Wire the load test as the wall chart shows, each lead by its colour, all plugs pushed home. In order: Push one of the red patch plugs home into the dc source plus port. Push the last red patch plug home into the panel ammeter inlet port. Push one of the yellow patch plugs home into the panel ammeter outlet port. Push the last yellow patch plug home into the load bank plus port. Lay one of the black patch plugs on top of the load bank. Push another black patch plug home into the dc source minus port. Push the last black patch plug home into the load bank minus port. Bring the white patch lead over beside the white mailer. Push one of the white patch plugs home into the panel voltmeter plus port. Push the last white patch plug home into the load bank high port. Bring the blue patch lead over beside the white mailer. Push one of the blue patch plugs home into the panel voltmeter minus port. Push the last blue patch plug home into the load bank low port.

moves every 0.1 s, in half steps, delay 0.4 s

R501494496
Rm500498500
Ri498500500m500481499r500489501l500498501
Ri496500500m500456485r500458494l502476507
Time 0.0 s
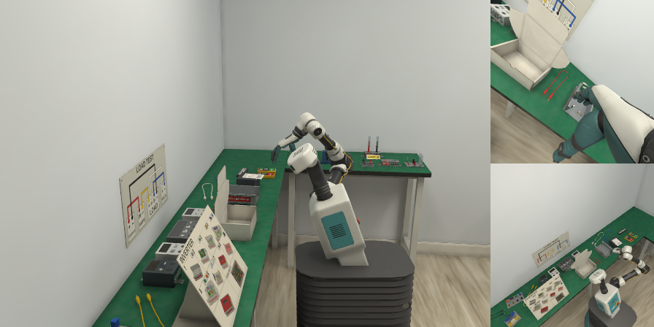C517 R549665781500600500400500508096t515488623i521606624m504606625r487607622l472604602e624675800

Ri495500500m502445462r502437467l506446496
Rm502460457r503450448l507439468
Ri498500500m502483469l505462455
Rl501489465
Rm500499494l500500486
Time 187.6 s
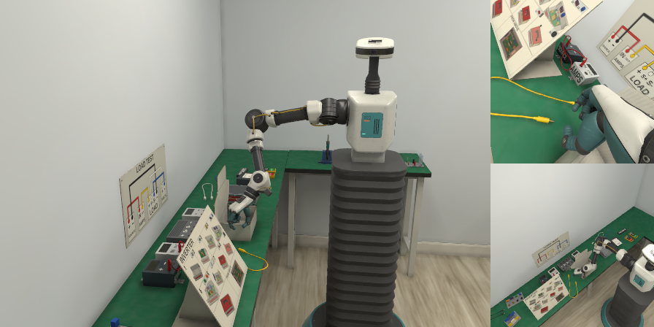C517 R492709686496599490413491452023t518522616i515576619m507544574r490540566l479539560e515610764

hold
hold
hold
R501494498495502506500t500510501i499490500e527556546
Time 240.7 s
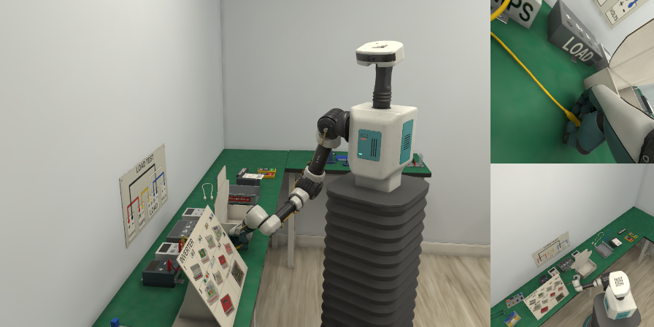C517 R492733684508598516424496565005t517532607i518561608m506543574r490540567l479540560e570671710

Rt500501498i500498498m500500498r500500498l500500498
R501500498t500502498m500500497r500500497
Rt500503499i500497499m500500497r500500497l501500497
Rm500500497r500500497
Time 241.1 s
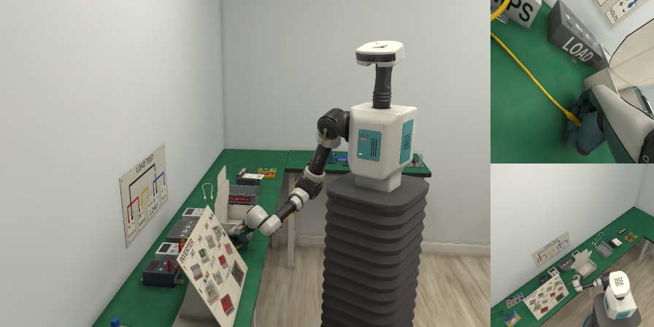C517 R492733684508598516424496565002t517533607i519557608m506543574r490540567l479540560e570671710

Rm500500497r500500497l501500498
R501500498t500502499m500500497r500500497l500500498
hold
Rm500500497r500501497l500500498
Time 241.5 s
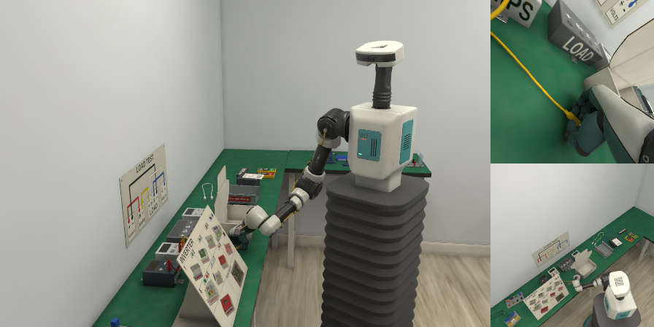C517 R492733685508598516424496565001t517534605i519557607m506544571r490540563l479540557e570671710

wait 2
R501494498m500501498r499501499l500501499
R501488498
R500482497
R500480497
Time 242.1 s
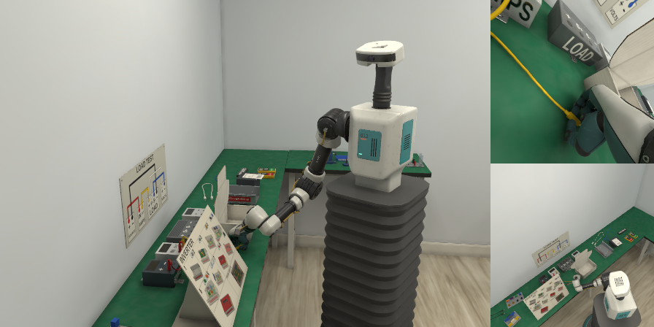C517 R492733684508598516424496565001t517534606i519557607m507544566r490541559l479540554e570671710

R500484497
hold
hold
Rr500501499
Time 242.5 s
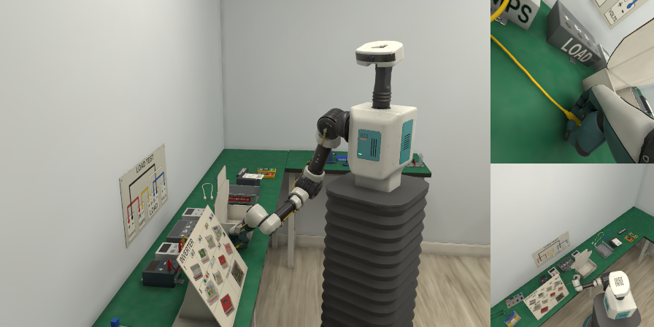C517 R492731684508598516424496565001t517534606i518557607m507545564r490541558l478541553e569671710

Rt499500500m500500501r500501500
R501484498t500502499i501496498m500499502r500500501l501500501
R501458498t500505498i501493497m500500501r500501500l501500500
R497432490497496500500m500500499r500501499l500501499
R485412476492488501500t501507497i501493497m500501498r500501498
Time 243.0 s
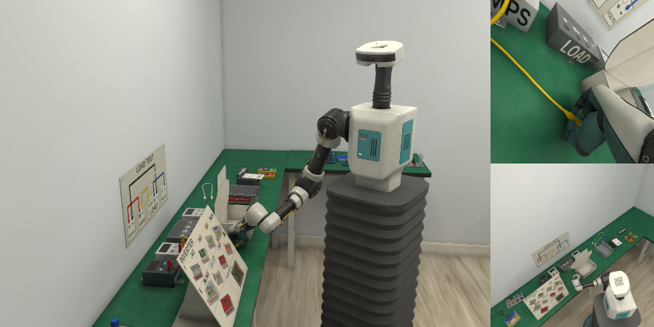C517 R492730684508598516424496565001t517534606i518557607m507545564r490542558l478541553e569671711

R466404459486478502500m500501498l500501498
R447408444482470504500
R432418440480468503500m500500499
R418422442480466503500
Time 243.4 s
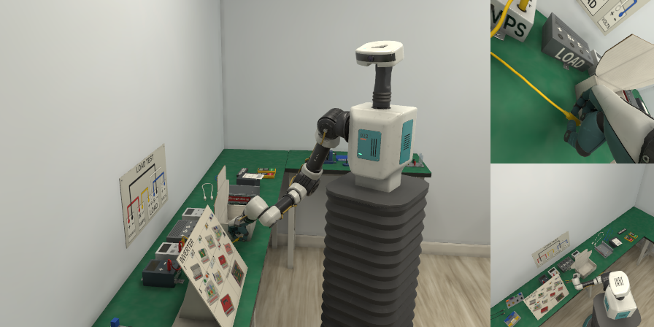C517 R491721683508599515423496564001t517534606i519556607m507544565r490543558l478541552e567669714

R407426456484468501500t501508496i501492496
R399432478490472500500
R395442505496478499500t501509496i502491495
R391456530500484500500t501511495i502490494
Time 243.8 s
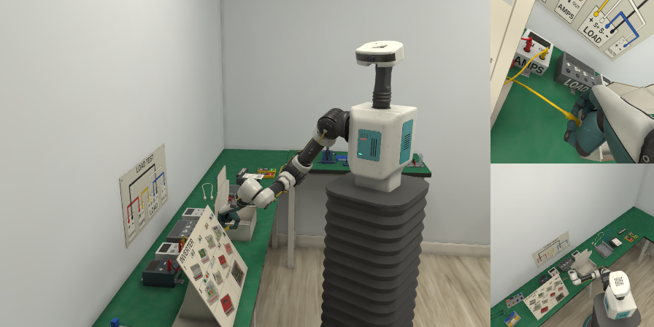C517 R480703673504600503412502547001t517534606i519556608m507545563r490543556l478542551e554660721

R393474551504486501500t502512494i503488493
R400494564506488502500t502514493i503487492
R408516573510488503500t502515492i503486491r500501499
R416540577514490505500i503486490
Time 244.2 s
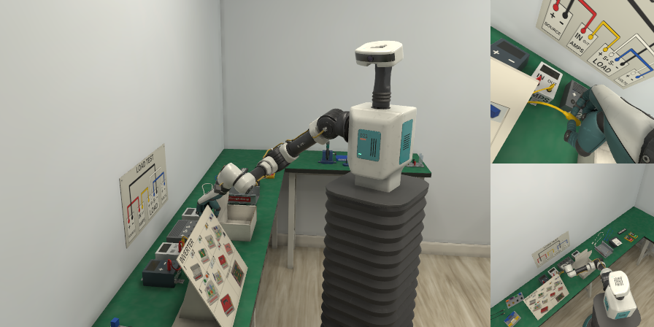C517 R459691670504600498405505530001t517534606i519556608m507545563r490543556l478542551e537645724

R428564568516492505500
R444584553518494506500
R464588538518494506500
R480580525515494507500
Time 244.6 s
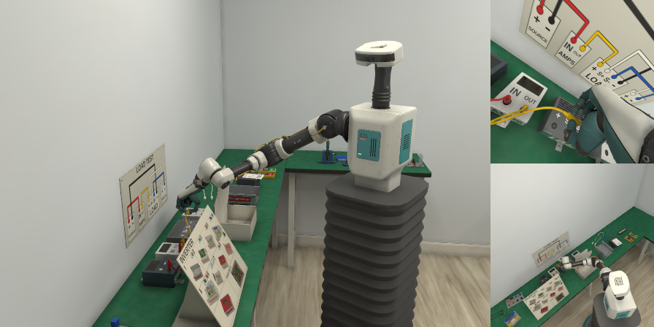C517 R440690681504600502403504522000t517535606i519556608m507545563r490543556l478542551e530638722

R491554515511496506500
R500526507
Rt503512494i502487491
Rt502507497i501491494m500500499
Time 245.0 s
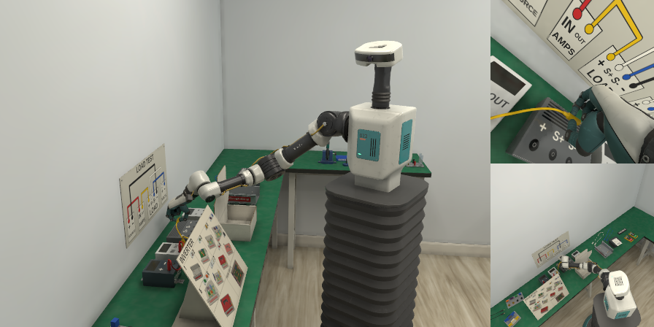C517 R426706695500599514401498517000t516535606i519556608m507545563r490544556l478542551e529648707

Rt502505498i501493496
hold
hold
R506496499
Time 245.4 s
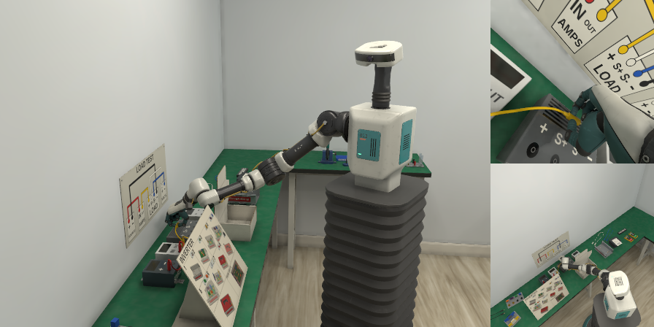C517 R425712696499598518401496515000t516535606i519556608m507545563r490544556l478542551e528651701

hold
R506496499
hold
hold
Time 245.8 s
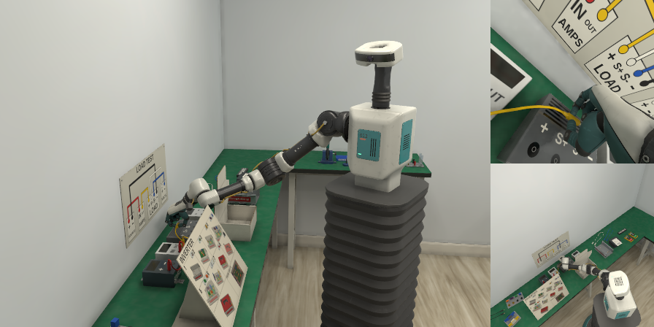C517 R425712696498598518401496515001t517534606i519556608m507545562r490544556l478542551e529651701

hold
R503506500
R503518500
R503522500
R503518500
R503508500
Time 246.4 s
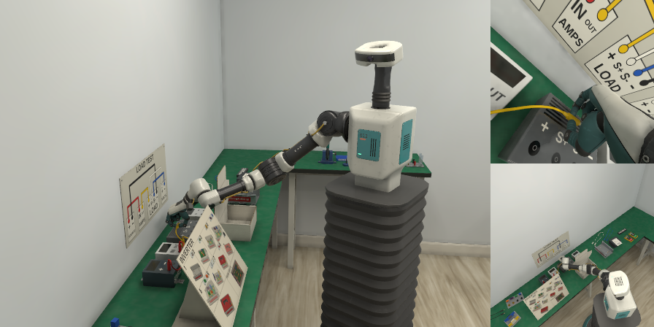C517 R426712696498598518401496515001t517534606i519556608m507545562r490544556l478542551e529651702

R504502498
R503496500
hold
hold
